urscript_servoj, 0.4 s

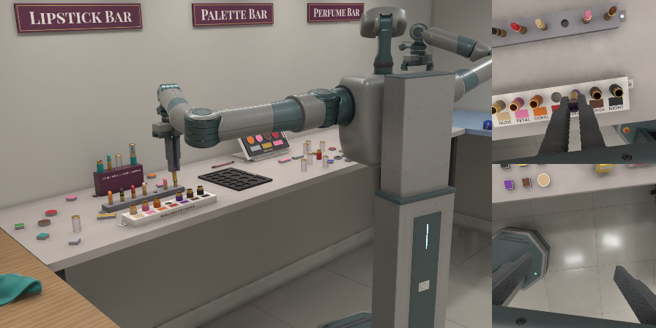R joints 161 80 -131 120 -65 110 -139, 381 -475 308, 0 0 -100, 0 -100 0, 128. L joints 103 99 -92 108 -89 100 24, 370 653 143, 0 1 -100, 26 -97 -1, 13. Torso joints 685. Base. Camera -1314 1193 622, 87 -42 -26, -45 -89 -3
servoj([2.8119, 1.3889, -2.2835, 2.0978, -1.1360, 1.9171, -2.4316]) # right
rq_move(0) # right
servoj([1.7918, 1.7299, -1.6103, 1.8781, -1.5608, 1.7477, 0.4123]) # left
rq_move(229) # left
set_torso([0.685])
set_base([0.000, 0.000, 0.0000])

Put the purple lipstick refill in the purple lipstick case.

servoj([2.8102, 1.3893, -2.2847, 2.0987, -1.1383, 1.9150, -2.4320]) # right
servoj([1.8108, 1.7717, -1.6339, 1.9251, -1.5574, 1.7517, 0.4191]) # left
rq_move(254) # left
set_torso([0.686])
set_base([0.000, 0.000, -0.0001])
